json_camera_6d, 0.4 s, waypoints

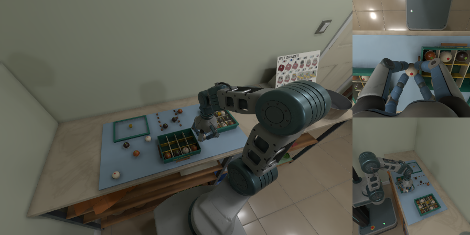R 146 97 748, 5 67 74, -89 -31 34, 27, tips 0 -22 158, 23 0 158, 0 24 158, -23 0 157. Base. Camera 705, 0 -69 -73
{"arm": {"position": [0.146, 0.097, 0.748], "rotation": [-0.456, 0.677, -0.578, -0.888, -0.307, 0.342], "gripper": 0.027, "thumb": [0.000, -0.022, 0.158], "index": [0.023, 0.000, 0.158], "middle": [0.000, 0.024, 0.158], "ring": [-0.023, 0.000, 0.157]}, "base": [0.000, 0.000, 0.000]}

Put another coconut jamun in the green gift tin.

{"arm": {"position": [0.080, 0.104, 0.765], "rotation": [-0.454, 0.697, -0.556, -0.885, -0.280, 0.372], "gripper": 0.012, "thumb": [0.000, -0.019, 0.156], "index": [0.018, 0.000, 0.156], "middle": [0.000, 0.019, 0.156], "ring": [-0.019, 0.000, 0.156]}, "base": [0.000, 0.000, 0.000]}
